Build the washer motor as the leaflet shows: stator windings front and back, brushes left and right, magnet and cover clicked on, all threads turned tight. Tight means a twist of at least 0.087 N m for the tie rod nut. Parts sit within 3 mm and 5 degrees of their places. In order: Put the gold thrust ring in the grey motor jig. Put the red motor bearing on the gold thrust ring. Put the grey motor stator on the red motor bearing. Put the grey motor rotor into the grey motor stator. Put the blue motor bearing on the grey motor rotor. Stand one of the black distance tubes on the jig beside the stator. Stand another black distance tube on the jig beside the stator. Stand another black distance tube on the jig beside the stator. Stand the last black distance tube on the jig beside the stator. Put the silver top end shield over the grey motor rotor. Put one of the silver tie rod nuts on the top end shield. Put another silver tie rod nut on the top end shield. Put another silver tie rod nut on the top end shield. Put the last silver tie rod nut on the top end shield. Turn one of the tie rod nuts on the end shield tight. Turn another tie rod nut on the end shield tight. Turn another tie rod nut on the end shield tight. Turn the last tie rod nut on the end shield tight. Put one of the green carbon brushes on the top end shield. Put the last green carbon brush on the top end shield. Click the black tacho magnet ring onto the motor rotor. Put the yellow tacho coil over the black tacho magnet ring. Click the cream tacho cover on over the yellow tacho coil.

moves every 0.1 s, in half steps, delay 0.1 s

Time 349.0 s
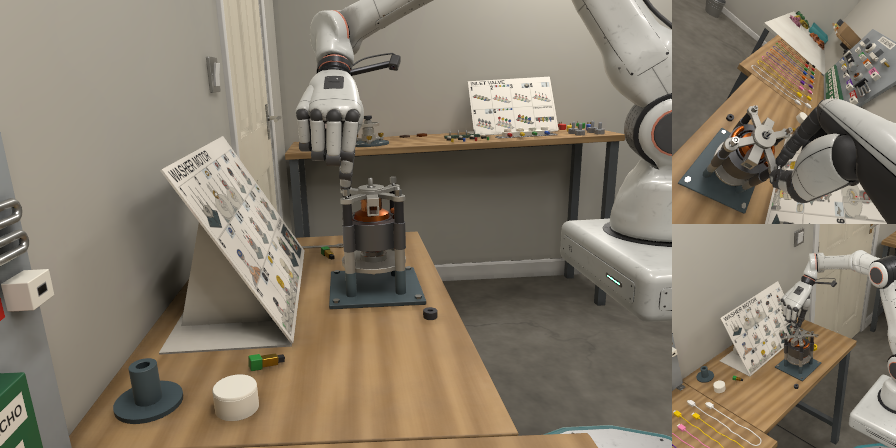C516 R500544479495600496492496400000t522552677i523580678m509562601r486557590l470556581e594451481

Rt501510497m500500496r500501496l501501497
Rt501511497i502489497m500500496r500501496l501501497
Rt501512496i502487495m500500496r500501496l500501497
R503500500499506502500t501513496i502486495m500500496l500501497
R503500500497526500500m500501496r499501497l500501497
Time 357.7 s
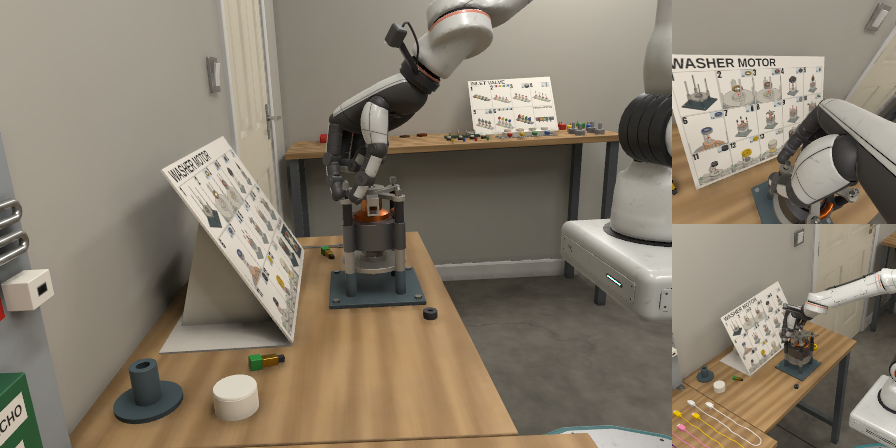C516 R502544455475594476431500572007t522547677i522589679m509562606r486557594l470556584e637440466

R474500548i500493499
R450500518
R454500481
R491500458i500501500
R525500453t510510499i500501500
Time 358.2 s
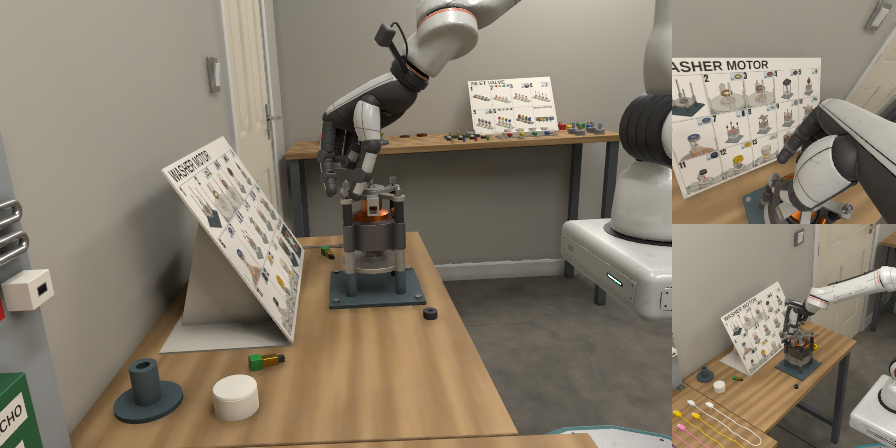C516 R498544461476594475431501572014t513539677i522586678m509562605r486557594l470556584e632440466

R549500484t504505499
R547498520t501501500
R513502547t499499500i500497499
R474502548i500492498
R450498518i500497499
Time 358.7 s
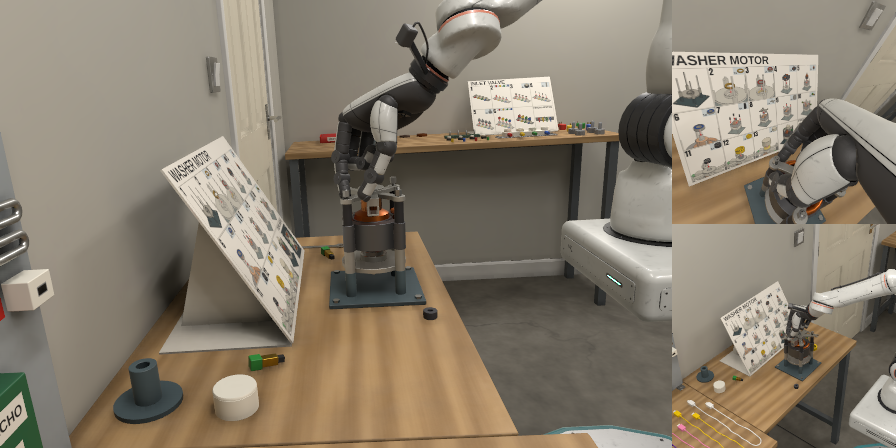C516 R504544460475594476431500572007t522547676i522588678m509562605r486557594l470556584e639440466

R456498482i500499500
R491500458i500501501
R526500455t509510499i500501500
R551500485t503505500
R547498520t501501500
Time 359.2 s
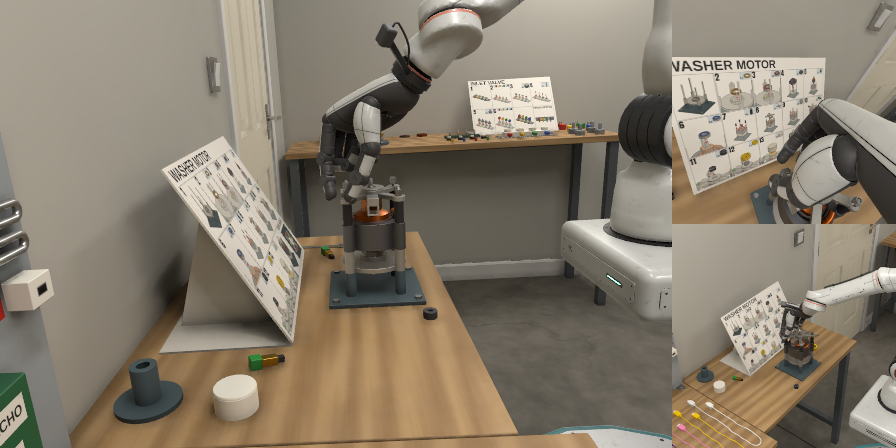C516 R500544455475594476431500572007t521546676i522586678m509562605r486557594l470556584e634440466

R511500546t499499500
R474500548i500492499
R450500518i500498500
R456500482
R491500458t505505500
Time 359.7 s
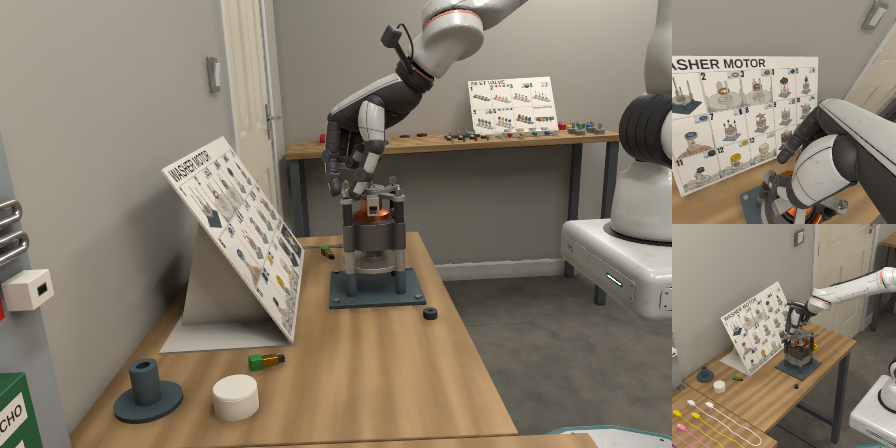C516 R499544462476594476431501572011t517541677i522586678m509562605r486557594l470556584e634440466

R526500455t508510499
R551500485t503505499
R547498520t500501500
R511500546t499499500
R473500547i500492498
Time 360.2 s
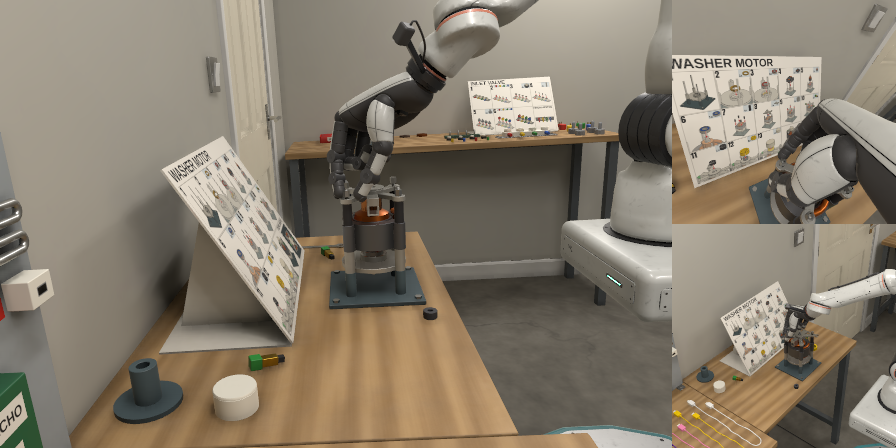C516 R504544457475594476431499572008t522548676i522593680m509562605r486557594l470556584e639440467

R450500518i500498499
R456500482
R491500458t506506500
R526500455t509510499i500501501
R551500485t503505499
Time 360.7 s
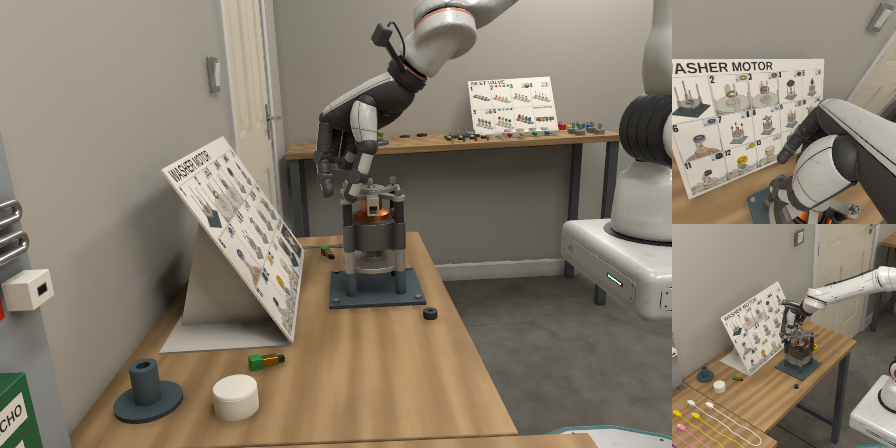C516 R497544458476594476431501572009t519543677i522585677m509562605r486557594l470556584e632440465

R547498520t500501500
R513502547t499499500
R474500548i500492498
R450498518
R454500481i499500500
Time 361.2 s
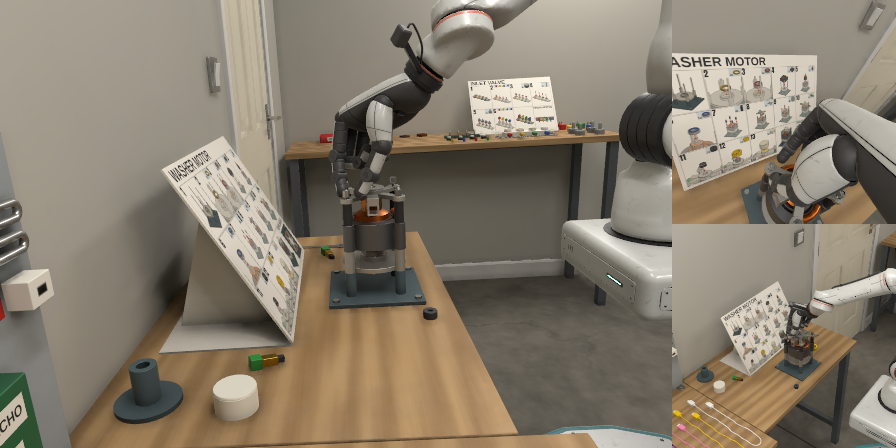C516 R502544462475594476431500572006t522547677i522586678m509562605r486557594l470556584e637440466

R491500458i500501500
R526500455t508510499i500501500
R551500485t503504499
R547498520t500501500
R511500546t499499500
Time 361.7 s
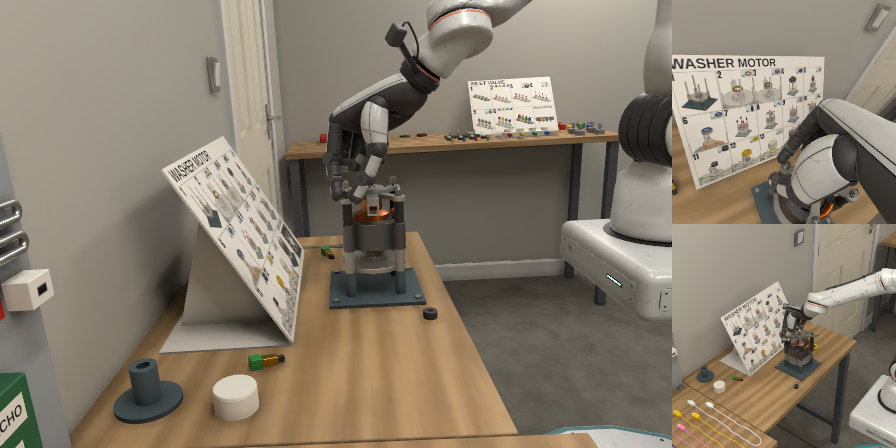C516 R502544455475594476431500572007t523547676i522590679m509562605r486557594l470556584e637440466

R474500545i500493498
R451500519
R456500482i500499500
R488498459i500501501
R526500455t508510499
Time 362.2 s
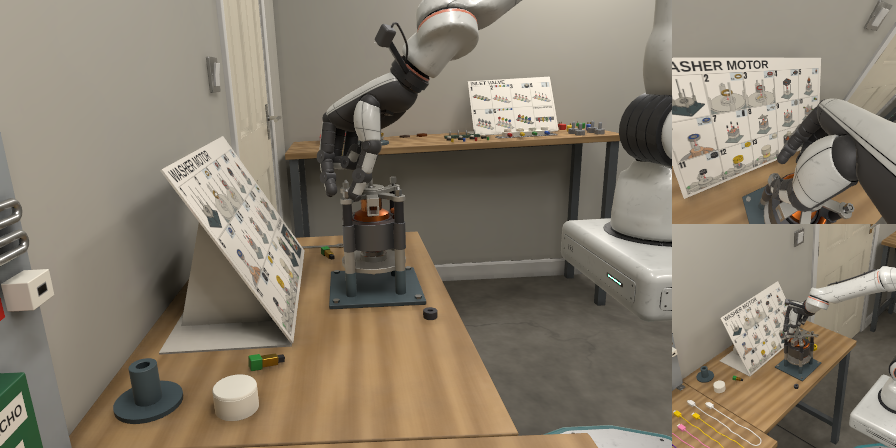C516 R498544461476594476431501572014t515538677i522586678m509562605r486557594l470556584e632440466

R551500485
R547498520t500501500
R511502546t499499500
R474500548i500492498
R450498518i500497499
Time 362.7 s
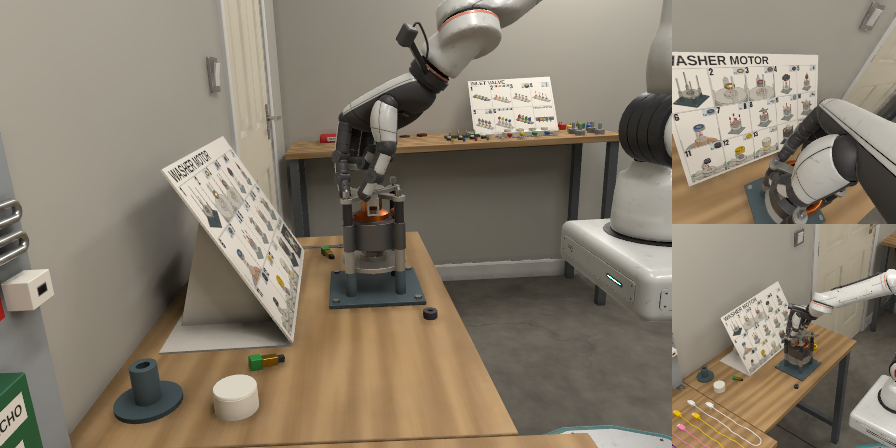C516 R504544460475594476431500572007t522547676i522588679m509562605r486557594l470556584e639440466

R456500482i500499499
R491500458i500501500
R526500455t509510499
R549500484t503504499
R551498515
